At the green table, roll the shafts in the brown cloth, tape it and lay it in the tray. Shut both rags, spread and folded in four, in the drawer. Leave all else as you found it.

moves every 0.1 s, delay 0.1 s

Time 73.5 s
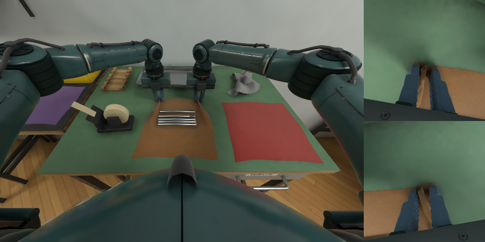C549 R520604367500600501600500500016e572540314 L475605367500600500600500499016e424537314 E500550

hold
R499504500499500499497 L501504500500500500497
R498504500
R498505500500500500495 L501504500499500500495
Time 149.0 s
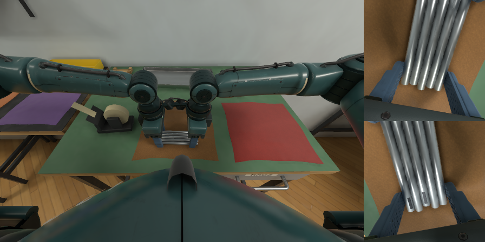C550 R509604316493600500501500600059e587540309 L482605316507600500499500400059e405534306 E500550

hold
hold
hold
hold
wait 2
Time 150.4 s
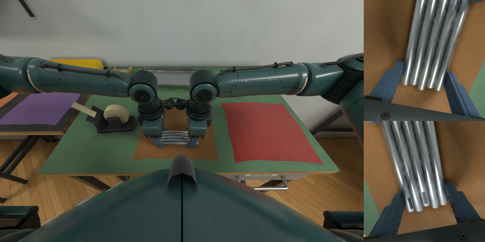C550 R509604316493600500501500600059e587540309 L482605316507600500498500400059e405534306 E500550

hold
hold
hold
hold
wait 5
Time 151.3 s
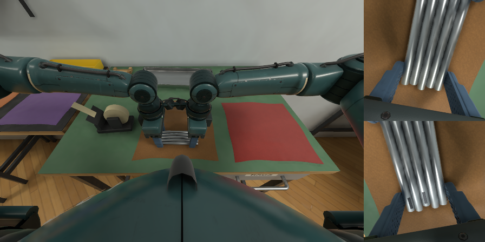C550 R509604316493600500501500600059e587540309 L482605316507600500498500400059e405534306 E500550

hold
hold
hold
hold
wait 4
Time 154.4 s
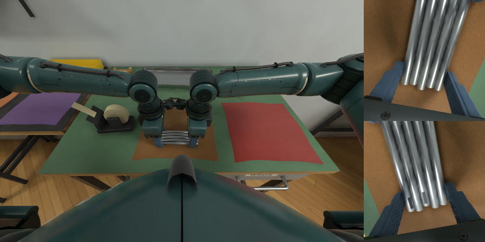C550 R509604316493600500501500600059e587540309 L482605316507600500498500400059e405534306 E500550

hold
hold
hold
hold
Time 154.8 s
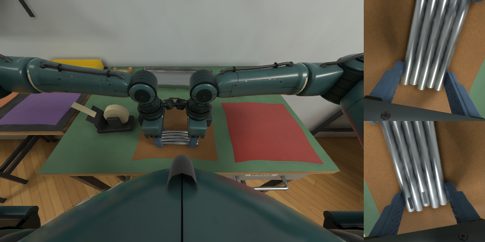C550 R509604316493600500501500600059e587540309 L482605316507600500498500400059e405534306 E500550

hold
hold
hold
hold
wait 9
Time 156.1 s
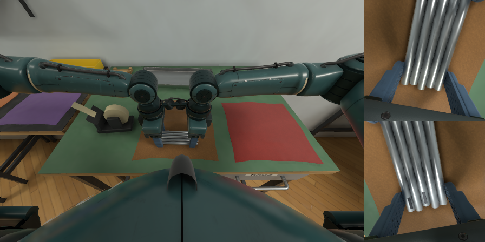C550 R509604316493600500501500600059e587540309 L482605316507600500499500400059e405534306 E500550

hold
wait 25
R500501499
hold
hold
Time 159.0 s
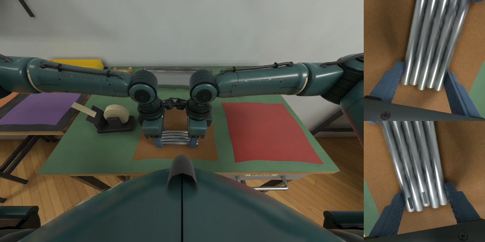C550 R509604316493600500501500600059e587540309 L482605316507600500498500400059e405534306 E500550

L500500501
hold
hold
hold
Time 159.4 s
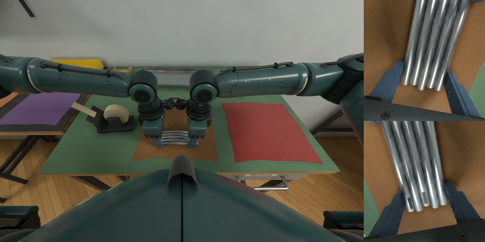C550 R509604316493600500502500600059e587540309 L482605316507600500498500400059e405534306 E500550

hold
hold
hold
hold
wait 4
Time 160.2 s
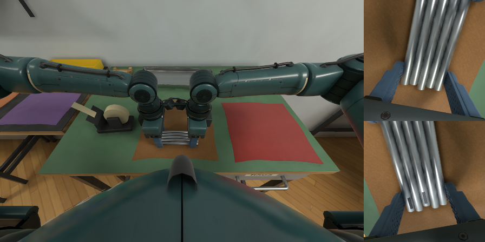C550 R509604316493600500502500600059e587540309 L482605316507600500498500400059e405534306 E500550

hold
hold
hold
hold
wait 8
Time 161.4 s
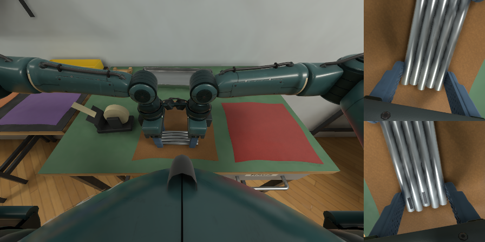C550 R509604316493600500502500600059e587540309 L482605316507600500498500400059e405534306 E500550

hold
hold
hold
hold
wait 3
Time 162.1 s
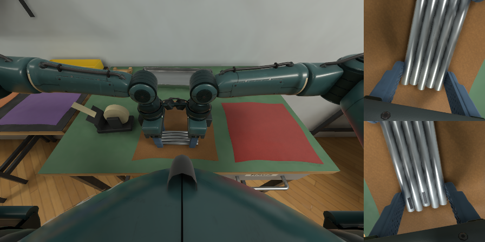C550 R509604316493600500502500600059e587540309 L482605316507600500498500400059e405534306 E500550

hold
hold
hold
hold
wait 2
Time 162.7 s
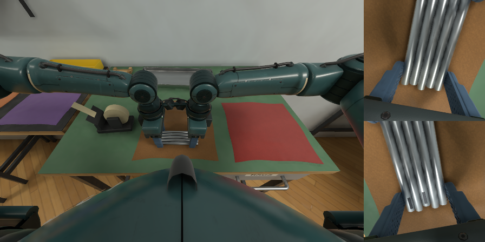C550 R509604316493600500502500600059e587540309 L482605316507600500498500400059e405534306 E500550

hold
hold
hold
hold
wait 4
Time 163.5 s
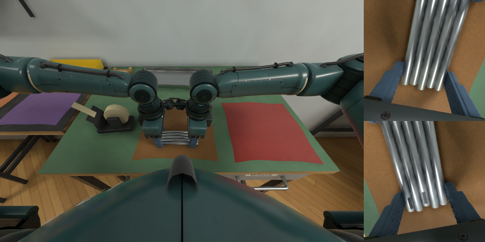C550 R509604316493600500502500600059e587540309 L482605316507600500498500400059e405534306 E500550

hold
hold
hold
L500501501
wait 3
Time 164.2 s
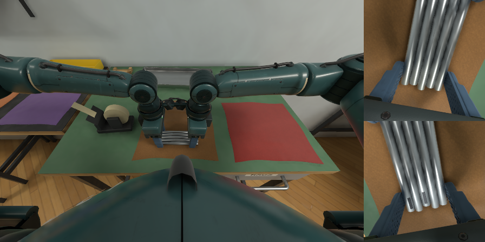C550 R509604316493600500502500600059e587540309 L482605316507600500498500400059e405535306 E500550

hold
hold
hold
hold
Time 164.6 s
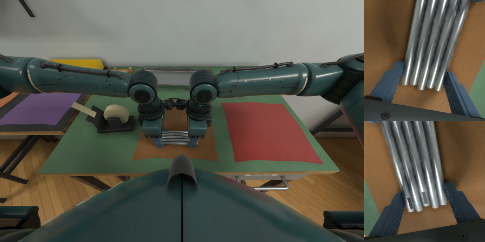C550 R509604316493600500502500600059e587540309 L482605316507600500498500400059e405535306 E500550

hold
hold
hold
hold
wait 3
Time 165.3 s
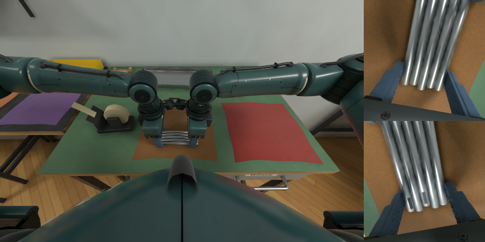C550 R509604316493600500502500600059e587540309 L482605316507600500498500400059e405534306 E500550

hold
hold
hold
hold
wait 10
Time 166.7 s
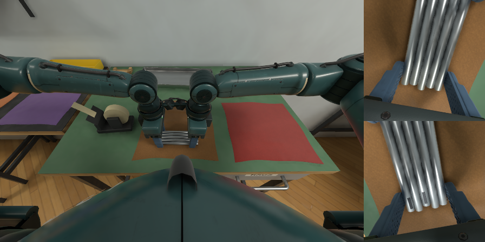C550 R509604316493600500502500600059e587540309 L482605316507600500498500400059e405535306 E500550

hold
hold
hold
hold
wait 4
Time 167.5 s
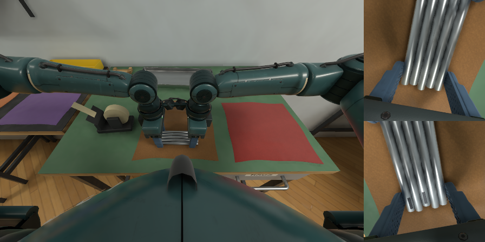C550 R509604316493600500502500600059e587540309 L482605316507600500498500400059e405534306 E500550

hold
hold
hold
hold
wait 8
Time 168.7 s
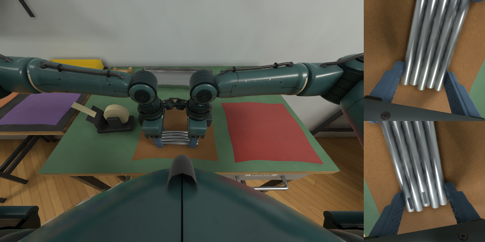C550 R509604316493600500502500600059e587540309 L482605316507600500498500400059e405534306 E500550

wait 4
R500502499
hold
hold
hold
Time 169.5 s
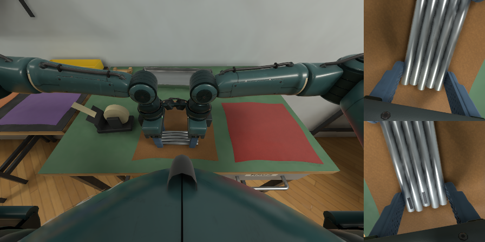C549 R509604316493600500502500600059e587540309 L482605316507600500498500400059e405535306 E500550

hold
hold
hold
hold
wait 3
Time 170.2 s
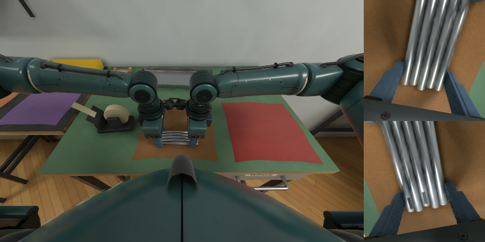C549 R509604316493600500502500600059e587540309 L482605316507600500498500400059e405535306 E500550

hold
hold
hold
hold
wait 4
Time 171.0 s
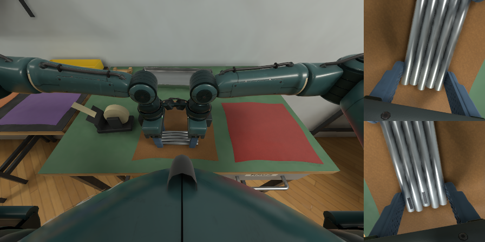C549 R509604316493600500502500600059e587540309 L482605316507600500498500400059e405535306 E500550

hold
hold
hold
hold
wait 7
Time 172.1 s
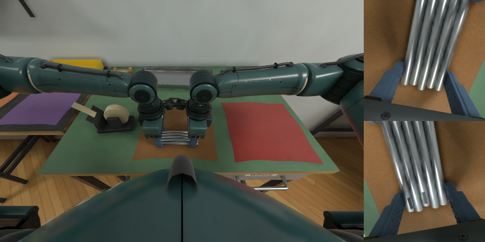C549 R509604316493600500502500600059e587540309 L482605316507600500498500400059e405535306 E500550

hold
hold
hold
hold
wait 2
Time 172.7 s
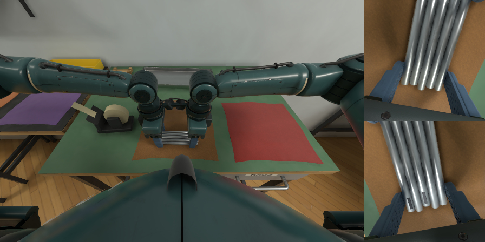C549 R509604316493600500502500600059e587540309 L482605316507600500498500400059e405535306 E500550

hold
hold
hold
hold
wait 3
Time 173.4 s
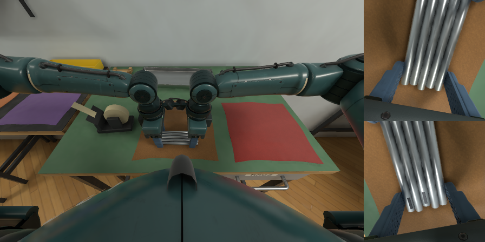C549 R509604316493600500502500600059e587540309 L482605316507600500498500400059e405535306 E500550

hold
hold
hold
hold
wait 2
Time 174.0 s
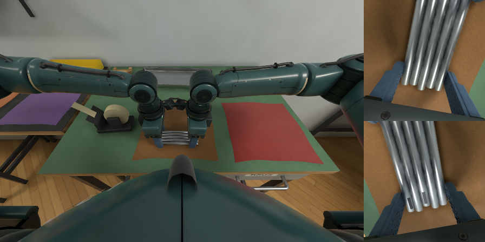C549 R509604316493600500502500600059e587540309 L482605316507600500498500400059e405535306 E500550

hold
hold
hold
hold
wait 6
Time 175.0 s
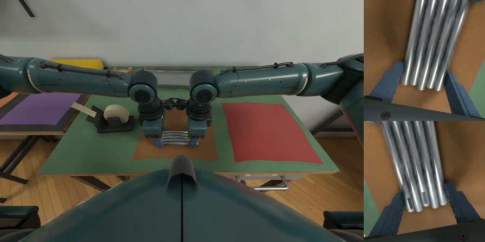C549 R509604316493600500502500600059e587540309 L482605316507600500498500400059e405535306 E500550

hold
hold
hold
hold
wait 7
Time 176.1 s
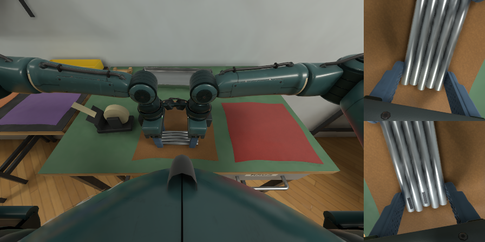C549 R509604316493600500502500600059e587540309 L482605316507600500498500400059e405535306 E500550

hold
hold
hold
hold
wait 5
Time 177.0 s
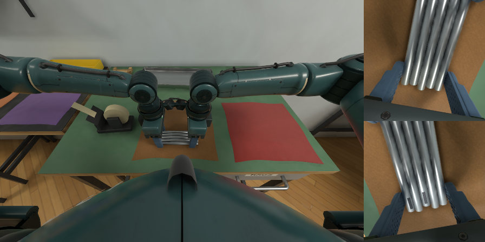C549 R509604316493600500502500600059e587540309 L482605316507600500498500400059e405535306 E500550

hold
hold
hold
hold
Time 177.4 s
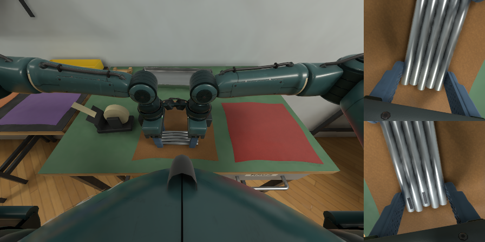C549 R509604316493600500502500600059e587540309 L482605316507600500498500400059e405535306 E500550

hold
hold
hold
hold
hold
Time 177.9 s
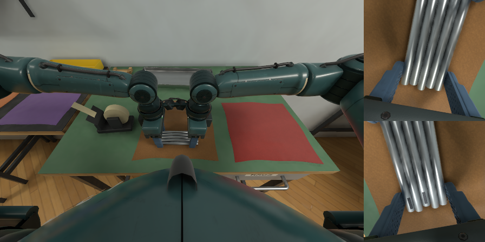C549 R509604316493600500502500600059e587540309 L482605316507600500498500400059e405535306 E500550

hold
hold
hold
hold
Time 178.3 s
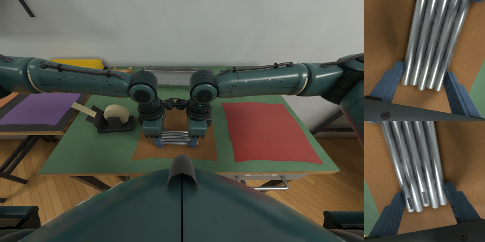C549 R509604316493600500502500600059e587540309 L482605316507600500498500400059e405535306 E500550

hold
hold
hold
hold
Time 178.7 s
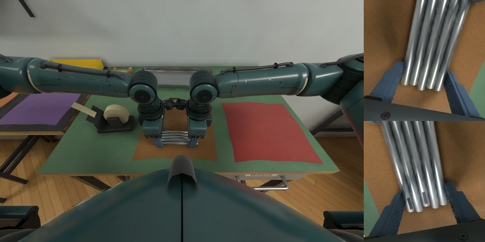C550 R509604316493600501502499600059e587540309 L482605316507600500498500400059e405534306 E500550

hold
hold
hold
hold
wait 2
